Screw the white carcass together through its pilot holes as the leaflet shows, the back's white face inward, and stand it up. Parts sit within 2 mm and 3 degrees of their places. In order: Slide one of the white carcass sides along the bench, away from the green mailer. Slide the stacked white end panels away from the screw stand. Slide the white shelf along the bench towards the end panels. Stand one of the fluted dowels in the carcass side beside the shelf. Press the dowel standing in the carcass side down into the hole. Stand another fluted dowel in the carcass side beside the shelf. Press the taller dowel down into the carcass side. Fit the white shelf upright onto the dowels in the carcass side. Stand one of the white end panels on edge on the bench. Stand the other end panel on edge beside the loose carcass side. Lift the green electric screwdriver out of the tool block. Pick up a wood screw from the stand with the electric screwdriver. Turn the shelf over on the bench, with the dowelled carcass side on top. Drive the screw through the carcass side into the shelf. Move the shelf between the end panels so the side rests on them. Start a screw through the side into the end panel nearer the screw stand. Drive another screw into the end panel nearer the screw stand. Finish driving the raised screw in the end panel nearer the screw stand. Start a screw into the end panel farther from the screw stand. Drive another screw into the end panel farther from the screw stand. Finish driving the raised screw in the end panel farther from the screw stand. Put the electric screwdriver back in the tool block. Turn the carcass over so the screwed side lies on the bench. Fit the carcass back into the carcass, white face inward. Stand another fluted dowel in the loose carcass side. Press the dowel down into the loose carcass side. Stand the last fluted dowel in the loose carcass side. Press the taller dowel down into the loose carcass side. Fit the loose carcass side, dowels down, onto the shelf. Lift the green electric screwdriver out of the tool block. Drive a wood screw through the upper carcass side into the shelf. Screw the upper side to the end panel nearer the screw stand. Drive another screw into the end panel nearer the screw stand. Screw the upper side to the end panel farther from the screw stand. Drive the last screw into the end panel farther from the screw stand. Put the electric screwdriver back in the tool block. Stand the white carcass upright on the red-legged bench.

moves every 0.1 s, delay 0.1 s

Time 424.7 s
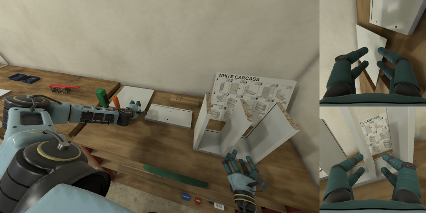C543 R585625308533502594590530467040t518472631i519528631m481528631r481472631e612590205 L466635395510553584494585448019t519518631i519483631m481482631r481518631e406564314 E534543

hold
hold
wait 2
L500503500
L500507501
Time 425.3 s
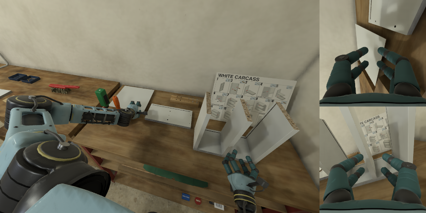C543 R585625308533502594590530467040t518472631i519528631m481528631r481472631e612590205 L466636395510553584494585448019t519518631i519483631m481482631r481518631e406565314 E534543

L500513502
L499516502499500500500
L499518502
L499518503
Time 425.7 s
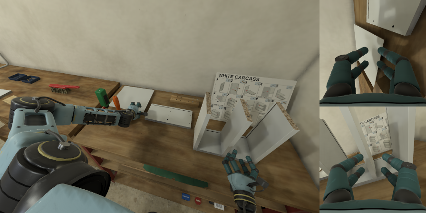C543 R585625308533502594590530467040t518472631i519528631m481528631r481472631e612590205 L466639396510553584494585448019t519518631i519483631m481482631r481518631e407567315 E534543

L500517503
L500514503
L500511502
L500508502
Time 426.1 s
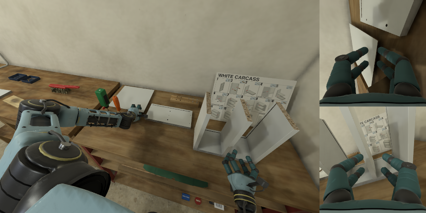C543 R585625308533502594590530467040t518472631i519528631m481528631r481472631e612590205 L465645397510553584494585447019t519518631i519483631m481482631r481518631e409570316 E534543

L501505504
L501502507
L502500510
L502500512
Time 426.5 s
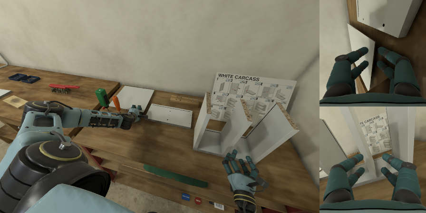C543 R585625308533502594590530467040t518472631i519528631m481528631r481472631e612590205 L466647399510553584494585447019t519518631i519483631m481482631r481518631e410572317 E534543

R500500499 L501500514
L502500515
L502500516
L501500515
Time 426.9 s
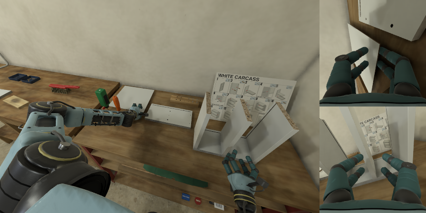C543 R585625308533502594590530467040t518472631i519528631m481528631r481472631e612590206 L466647403510554584494584447019t519518631i519483631m481482631r481518631e412573318 E534543

L501500511
hold
hold
hold
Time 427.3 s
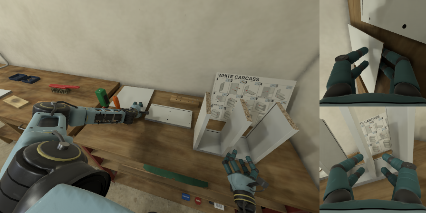C543 R585625308533502594590530467040t518472631i519528631m481528631r481472631e612590206 L466647407510554584494584446019t519518631i519483631m481482631r481518631e414574319 E534543

hold
Li500505500m500505500r500495500
hold
Li500505500m500505500r500500499
L500499500i500505500m500505500r500501500
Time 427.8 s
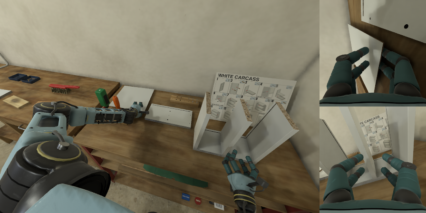C543 R585625308533502594590530467040t518472631i519528631m481528631r481472631e612590206 L467647407510554584494584446016t519518631i519485631m481485631r481516631e414575319 E534543

Li500505500m500505500
Li500505500m500505500
Li500505500m500505500
Li500505500m500505500
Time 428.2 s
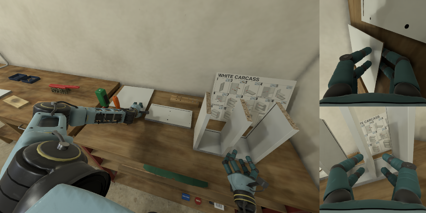C543 R585625308533502594590530467040t518472631i519528631m481528631r481472631e612590206 L467647407510554584494584446011t519518631i519491631m481491631r481517631e414575319 E534543

Lt500497499i500503498m500504498r500495498
Lt500494498i500507496m500508496r500489496
Lt500490496i500511493m500512493r500484493
Lt500492497r500486494
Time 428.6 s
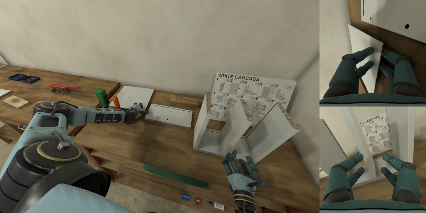C543 R585625308533502594590530467040t518472631i519528631m481528631r481472631e612590205 L467647407510554584494584447004t519516630i519496630m481496630r481515631e414575319 E534543

L500499499
Li500508496r500488496
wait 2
L500494499
L500489499
L500481500
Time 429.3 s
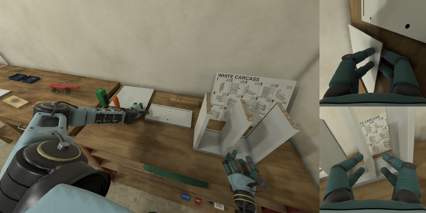C543 R585625308533502594590530467040t518472631i519528631m481528631r481472631e612590205 L467647407510553584494585447000t519514629i519497628m481497629r481513630e414575319 E534543

L500476501
L501472503
L501470505
L502468506
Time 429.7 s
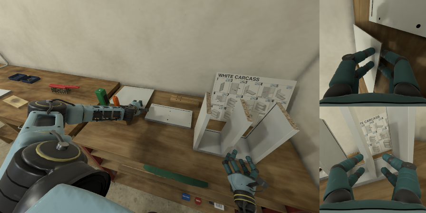C543 R585625308533502594590530467040t518472631i519528631m481528631r481472631e612590205 L466641408509553584494585447000t519514629i519498628m481497629r481512630e412572318 E534543

L502468508i500506497r500489495
L503468509
L503469510
L503471510
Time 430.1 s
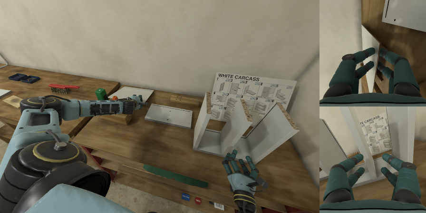C543 R585625308533502594590530467040t518472631i519528631m481528631r481472631e612590205 L467631410510554584494584447000t519513629i519498628m481497629r481512630e411568318 E534543

L502473510
L502478508
L502483506
L502488503
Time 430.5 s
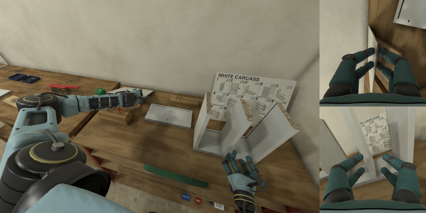C543 R585625308533502594590530467040t518472631i519528631m481528631r481472631e612590205 L468623414510554584494584447000t519513629i519498628m481497629r481511630e410566318 E534543

L501493501
hold
hold
hold
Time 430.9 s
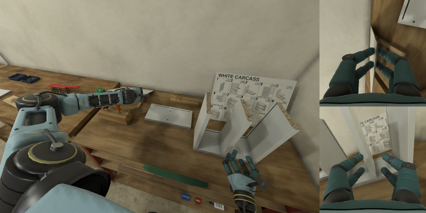C543 R585625308533502594590530467040t518472631i519528631m481528631r481472631e612590205 L468621415510554584494584447000t519513629i519498628m481497629r481511629e411566319 E534543

hold
L500499499501500500500t500486493i500520487m500524483r500476486
Lt500473483i500536468m500538463r500460467
Lt500466475i500542452m500543447r500454452
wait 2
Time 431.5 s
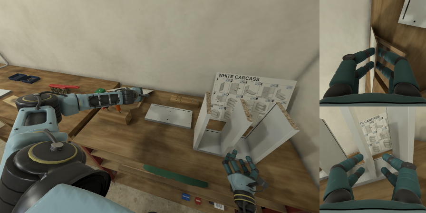C543 R585625308533502594590530467040t518472631i519528631m481528631r481472631e612590205 L468621415510553584494585447000t519511628i519499628m481498628r481510629e411566318 E534543

L500498498
L500493498
L500487497
L500480497
L500474496
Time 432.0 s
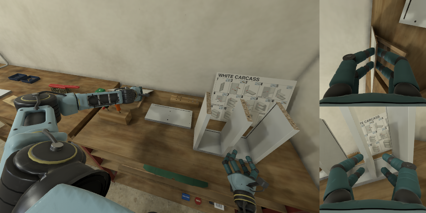C543 R585625308533502594590530467040t518472631i519528631m481528631r481472631e612590205 L468619415510553584494585447000t519511628i519499628m481498628r481510629e410565318 E534543

L500469495
L500464493
L500460490
L499458488
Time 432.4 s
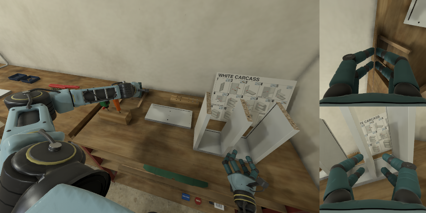C543 R585625308533502594590530467040t518472631i519528631m481528631r481472631e612590205 L468610413510553584494585447000t519510627i519499628m481498628r481510629e408562317 E534543

L499457487
L499459486t500469478m500543448
L499464487
L499469489
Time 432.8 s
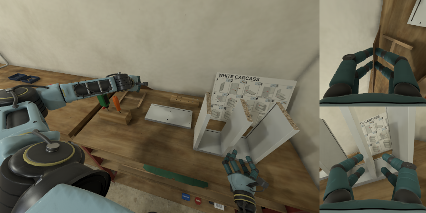C543 R585625308533502594590530467040t518472631i519528631m481528631r481472631e612590205 L468597410510553584495585447000t519510627i519499628m481498628r481509628e405558314 E534543

L499477491
L500482494
L500489495i500542450m500543446
hold
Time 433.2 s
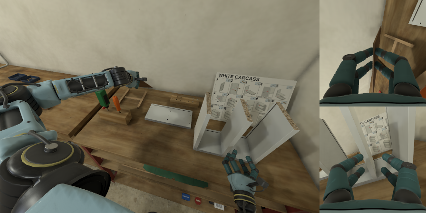C543 R585625308533502594590530467040t518472631i519528631m481528631r481472631e612590205 L467590408510553584495585447000t519510627i519499628m481498629r481509628e403555312 E534543

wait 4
L500498498501500501500
hold
hold
L500497498
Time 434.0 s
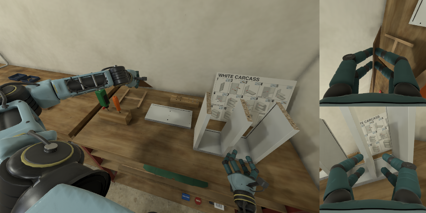C543 R585625308533502594590530467040t518472631i519528631m481528631r481472631e612590205 L467590407510553584494585447000t519510627i519499628m481498629r481509628e403555312 E534543

R501496498e501496501 L500495498e500497500
R501491498e501490501 L500489498e500492500
R500484498e500483501 L500483498e500485500
R500476499e500477501 L500475498e500478501
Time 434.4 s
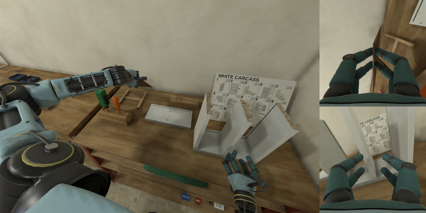C543 R585625308533502594590530467040t518472631i519528631m481528631r481472631e612590205 L467589407510553584494585447000t519510627i519499628m481498629r481509628e403555312 E534543

R500469499e501472500 L500468498e500473501
R500465499e501469499 L500464498e500471500
R501466498e501469499 L500465498e500471501
R501468498e501470500 L500467498e501472501
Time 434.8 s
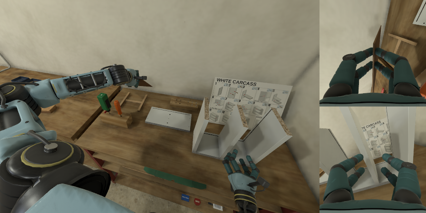C543 R585624308533502594590530467040t518472631i519528631m481528631r481472631e613591205 L467588407510553584494585447000t519510627i519499628m481498629r481509628e403556312 E534543

R500470498e500471500 L500469499t500470479m500543445e501473501
R500472499e500472501 L500470499e501473501
R500471499e500472501 L500470499e501472501
R500471499e500471501 L501470498e500472501
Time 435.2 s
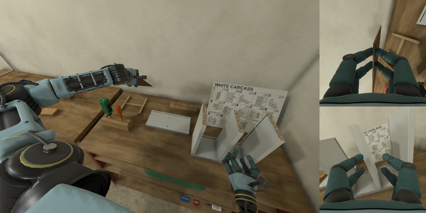C543 R585623308533502594590530467040t518472631i519528631m481528631r481472631e613590205 L467588407510553584494585447000t519510627i519499628m481498629r481509628e403556312 E534543

R500470498e500471500 L501469498e500471501
R500471498e500471500 L501469497e500471501
R501470498e500470500 L500469498e500471500
R501471498e500471501 L500470498e500471500
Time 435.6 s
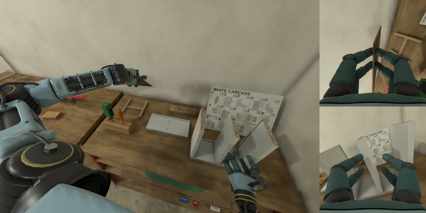C543 R585624308533502594590530467040t518472631i519528631m481528631r481472631e613590205 L467588407510553584494585447000t519510627i519499628m481498629r481509628e403556312 E534543

R501470498e500470501 L500469498e500471501
R500470498e500470500 L500469498e500471501
R500470498e500471501 L500469498e500471501
R500473498e499472501 L500472498e501472501
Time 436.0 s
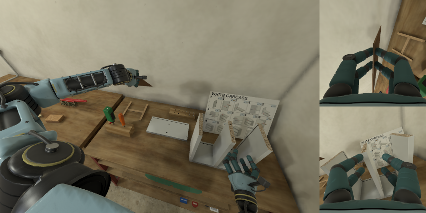C543 R585624308533502594590530467040t518472631i519528631m481528631r481472631e613590205 L467588407510553584494585447000t519510627i519499628m481498629r481509628e403556312 E534543

R500479498e498476502 L500478498t500470480i500542449m500543444e501475501
R500487499 L500486498
hold
L501496498
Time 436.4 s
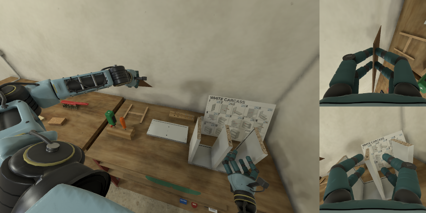C543 R585625308533502594590530467040t518472631i519528631m481528631r481472631e612590205 L467589407509553584494585447000t519510627i519499628m481498628r481509628e403555312 E534543

hold
hold
hold
hold
L507495494502502502500
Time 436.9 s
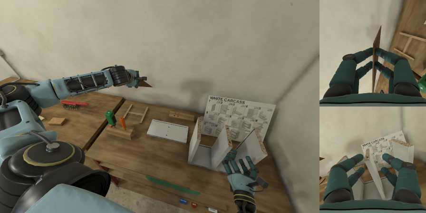C543 R585625308533502594590530467040t518472631i519528631m481528631r481472631e612590205 L467589407510553584494585447000t519510627i519499628m481498628r481509628e403555312 E534543

L515492491502503503500
R501499498 L528487485502505505500
L538483481502507507500
L549479476503509509500e518511520
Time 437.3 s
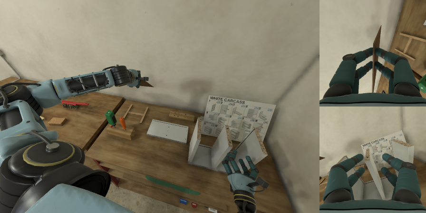C543 R585625308533502594590530467040t518472631i519528631m481528631r481472631e613590205 L471588406511553584491585448000t519510627i519499628m481498628r481509628e404555313 E534543

L557476473504511511500e523511523
L563475469504513512500
L566474467505514514500
L567475466505515515500
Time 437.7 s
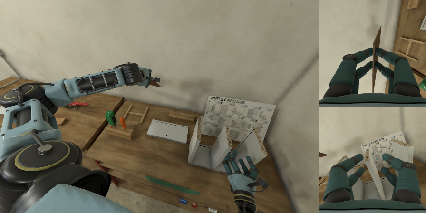C543 R585625308534502594590530467040t518472631i519528631m481528631r481472631e612590205 L487582398514552584477585452000t519510627i519499628m481498628r481509628e410559319 E534543

L567475465506515516500t500471481i500542448m500543443r500455454
L567476464506516517500
L567477463506517517500
L567478462507518519500e557499523
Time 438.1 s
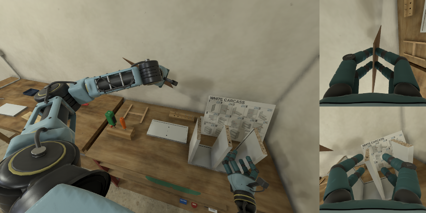C543 R585625308534502594590530467040t518472631i519528631m481528631r481472631e612590205 L508575388519551584456581461000t519510627i519499628m481498628r481509628e424563328 E534543

L566479461508519520500e558495519
L565481460509520522500e558489516
L563483459510521524500
L560485459511522526500
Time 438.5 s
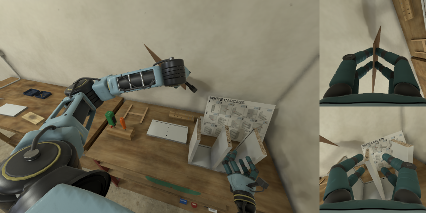C543 R585626308534502594590530467040t518472631i519528631m481528631r481472631e612590205 L529569377525550583434572477000t519510627i519499628m481498628r481509628e441563335 E534543

L557486458511523527500
L552489459511523528500
L546491460511523528500
L540493462512523528500
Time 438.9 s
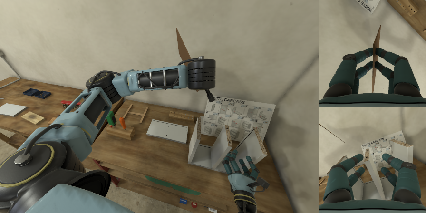C543 R584625308534502594590530467040t518472631i519528631m481528631r481472631e612590205 L547564364531549581414551502000t519510627i519499628m481498629r481509628e458557337 E534543

L534495463512523528500
L529497465512523528500e528480494
L524498466511523528500
L519499467511523528500
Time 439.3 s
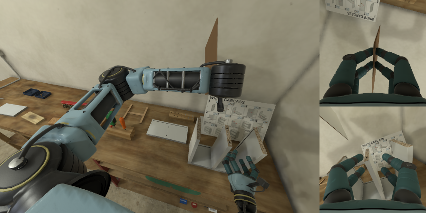C543 R584625308534502594590530467040t518472631i519528631m481528631r481472631e612590205 L559563353535550579406521529000t519510627i519499628m481498629r481509628e470552335 E534543

L515500468511522528500t500471482i500541447m500543442
L511501468512522529500
L508501469512521529500
L504502470512521529500
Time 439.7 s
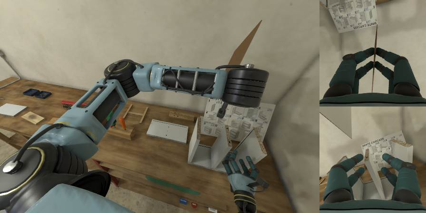C543 R584625308533502594590530467040t518472631i519528631m481528631r481472631e612590205 L565563343538553576415488551000t519511628i519499628m481498628r481509628e476546333 E534543

L501501471512520529500t500470481i500541450
L496501472511520530500
L493501472511520530500
L490501473510520530500
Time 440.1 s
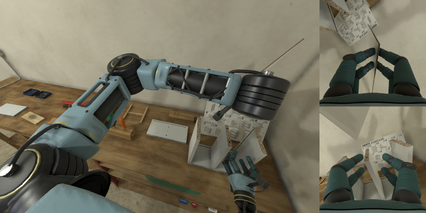C543 R584625308533502594590530467040t518472631i519528631m481528631r481472631e612590205 L566564334538556574437456564000t519512628i519500627m481499628r481510629e480542331 E534543

L488501474510520529500t500468480i500539452m500542444r500454452
L486500475509519528500e501479494
L484499477508518526500e498472492
L484499479507517524500e497473492
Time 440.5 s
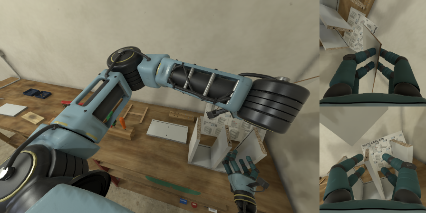C543 R584625308533502594590530467040t518472631i519528631m481528631r481472631e612590205 L563565326535560572470434569000t518512629i519501626m481499628r481510629e481537329 E534543

L484499481506515521500t500467478i500538454m500541445r500454451e495474492
L486499484504512518500i500538456m500541446e495476492
L488499488503510514500e496481493
L491499491502507510500
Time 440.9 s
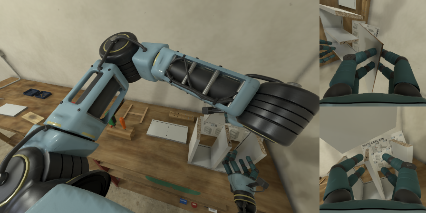C543 R584625308533502594590530467040t518472631i519528631m481528631r481472631e612590206 L559565320532563571500425566000t518513629i519502626m481499627r481511629e480528327 E534543

L493499493502505507500
hold
hold
Lt500467477i500538458m500541447r500454450
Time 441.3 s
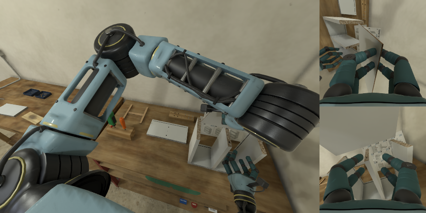C543 R584625308533502594590530467040t518472631i519528631m481528631r481472631e612590206 L557565318530565570512425565000t518513629i519502626m481499627r481511629e480525325 E534543

hold
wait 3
L496499500
hold
Li500537459r500454448
